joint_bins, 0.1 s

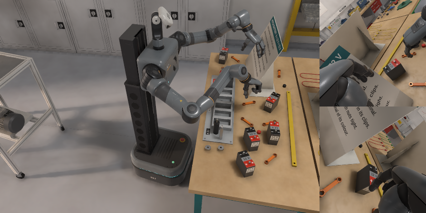R joints 64 37 -54 104 48 -74 28, 617 26 159, 14 -12 -98, 74 68 3, 38, tips 17 9 124, 27 83 125, 6 44 75, -13 40 66. L joints 43 62 -7 118 72 -97 26, 559 253 299, -1 0 -100, -94 34 1, 96, tips 17 13 122, 29 -106 123, 6 -107 125, -18 -107 121. Torso joints 579. Base. Camera 624 -1269 1229, -31 66 -68, 93 37 -7

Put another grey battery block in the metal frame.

129 129 127 118 121 125 135 100 128 128 128 128 128 128 128 128 128 128 128 128 128 128 128 128 128 128 128 255 128 128 128 128 128 128 128 128 128 128 128 128 128 128 128 128
